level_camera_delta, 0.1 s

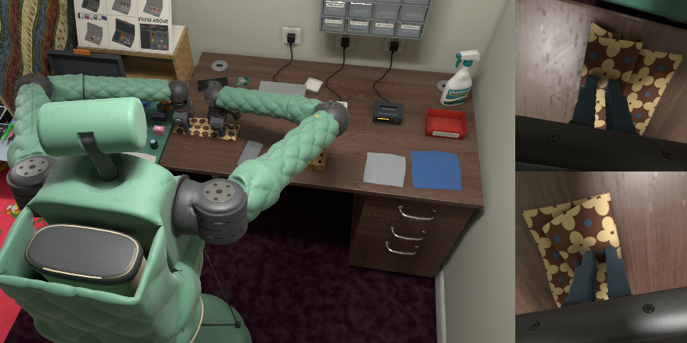R -220 1483 1285, 0 100 1, -18 1 -98, 12. L -367 1482 1316, 0 100 0, 19 0 98, 12. Base. Camera 1673, -4 81 59, 100 5 0

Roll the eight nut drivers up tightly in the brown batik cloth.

R501500503 L501501502 B500500500
